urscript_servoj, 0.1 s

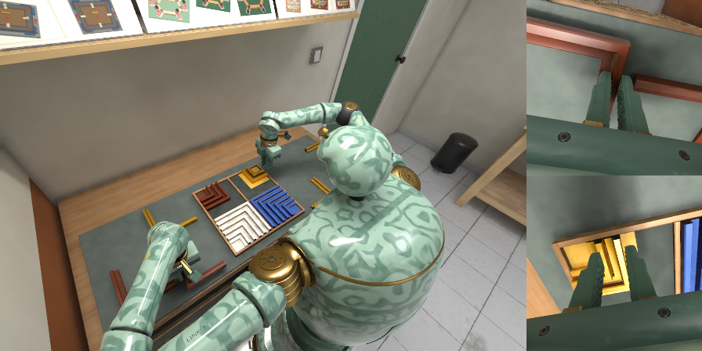R joints 117 21 -105 90 -105 97 -55, 530 -82 87, -1 0 -100, -100 -1 1, 24. L joints 76 101 -67 139 122 -102 -110, 310 395 52, 0 0 -100, 1 100 0, 9. Torso joints 244. Base. Camera -29 414 773, 53 -46 -71, -60 -80 7
servoj([2.0437, 0.3741, -1.8343, 1.5666, -1.8315, 1.7010, -0.9599]) # right
rq_move(200) # right
servoj([1.3286, 1.7662, -1.1777, 2.4314, 2.1374, -1.7746, -1.9235]) # left
rq_move(234) # left
set_torso([0.244])
set_base([0.000, 0.000, 0.0000])

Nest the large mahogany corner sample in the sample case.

servoj([2.0522, 0.3894, -1.8361, 1.5715, -1.8284, 1.7065, -0.9736]) # right
servoj([1.3372, 1.7507, -1.0993, 2.4290, 2.2375, -1.8603, -1.8520]) # left
rq_move(255) # left
